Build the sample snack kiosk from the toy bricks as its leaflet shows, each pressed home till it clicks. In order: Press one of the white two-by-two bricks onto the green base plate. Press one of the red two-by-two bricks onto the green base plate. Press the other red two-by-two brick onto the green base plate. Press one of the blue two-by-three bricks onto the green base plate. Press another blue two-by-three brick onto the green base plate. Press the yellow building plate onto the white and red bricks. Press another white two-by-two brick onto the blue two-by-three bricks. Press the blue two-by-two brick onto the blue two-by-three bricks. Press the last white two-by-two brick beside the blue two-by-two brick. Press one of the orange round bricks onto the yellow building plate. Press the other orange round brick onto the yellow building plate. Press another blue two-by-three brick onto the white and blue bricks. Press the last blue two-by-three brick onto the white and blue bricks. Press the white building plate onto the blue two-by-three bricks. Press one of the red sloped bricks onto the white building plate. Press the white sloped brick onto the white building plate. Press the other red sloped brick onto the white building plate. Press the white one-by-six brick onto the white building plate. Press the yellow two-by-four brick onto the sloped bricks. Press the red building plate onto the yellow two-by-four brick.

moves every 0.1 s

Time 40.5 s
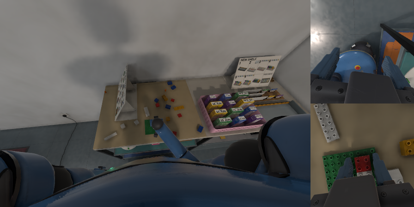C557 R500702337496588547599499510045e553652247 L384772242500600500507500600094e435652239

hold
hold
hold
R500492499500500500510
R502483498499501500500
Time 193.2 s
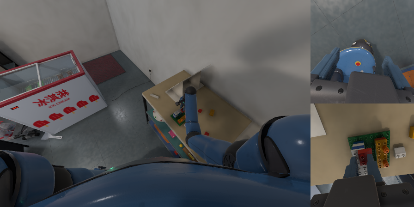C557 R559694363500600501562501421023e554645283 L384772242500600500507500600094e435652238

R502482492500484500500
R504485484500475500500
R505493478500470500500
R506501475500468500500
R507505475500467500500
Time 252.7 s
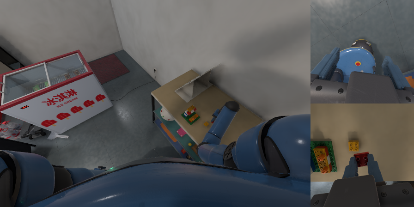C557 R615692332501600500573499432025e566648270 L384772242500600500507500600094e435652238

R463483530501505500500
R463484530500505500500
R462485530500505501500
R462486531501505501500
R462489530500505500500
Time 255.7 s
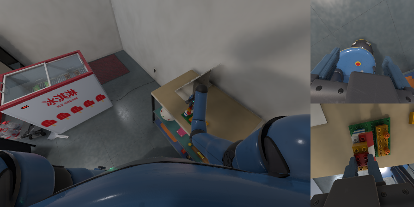C557 R577690363500600500559500419025e560644287 L384772242500600500507500600094e435652239

R500505499
R500502499
R500501499500500500500
hold
hold
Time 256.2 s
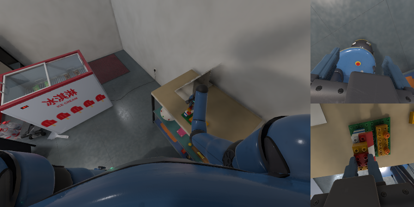C557 R577690362500600500559500419025e559644285 L384772242500600500507500600094e435652238

R500501499500500499514
hold
hold
R500501499
hold
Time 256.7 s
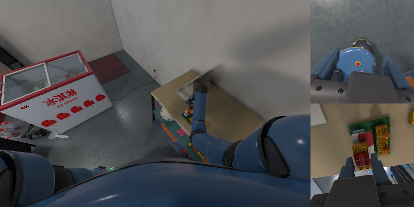C557 R577691362500600500559500419039e559644285 L384772242500600500507500600094e435652238

hold
hold
hold
R497491498501500499540
R492483494503500497540
R482477486505500494540
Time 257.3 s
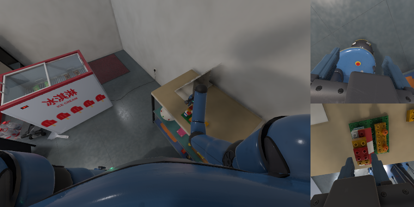C557 R575686360504600503559500419042e558645283 L384772241500600500507500600094e435651238

R471475478506500492540
R465476474507500490540
R463478473507500489530
R464482474507500490500
R468488476506500491500
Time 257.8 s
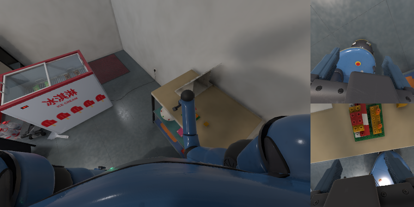C557 R556674347522596516559500419094e550650266 L384772242500600500507500600094e435652239

R478499483504500494500
R488507491503500496500
R495507497502500498500
hold
hold
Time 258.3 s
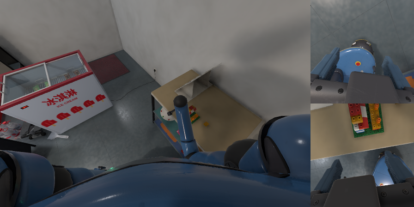C557 R551676343528594520559500419094e549651259 L384772242500600500507500600094e435652239

hold
hold
hold
hold
hold
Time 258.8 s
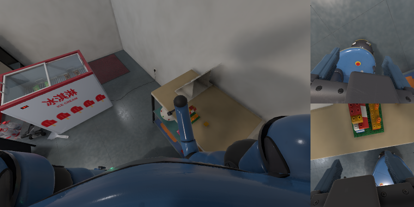C557 R551676343527594520559500419094e549651259 L384772242500600500507500600094e435652239

hold
hold
hold
hold
hold
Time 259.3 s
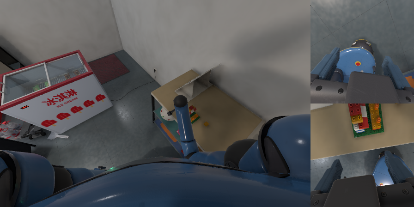C557 R551676343527594520559500419094e549651259 L384772242500600500507500600094e435652238

done
